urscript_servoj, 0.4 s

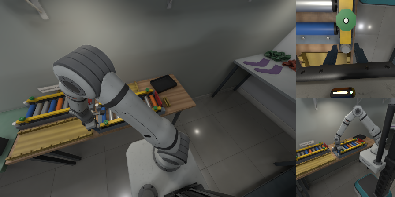R joints -53 35 113 0 32 135, 353 392 73, 0 0 -100, -99 -14 0, 40. Torso joints 522. Base. Camera -4 130 740, 59 -17 -79, -28 -96 0
servoj([-0.9303, 0.6170, 1.9688, -0.0020, 0.5570, 2.3649])
rq_move(161)
set_torso([0.522])
set_base([0.000, 0.000, 0.0000])

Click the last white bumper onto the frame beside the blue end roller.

servoj([-0.9120, 0.4583, 1.9823, -0.0015, 0.7016, 2.3460])
rq_move(115)
set_base([0.000, 0.000, 0.0006])
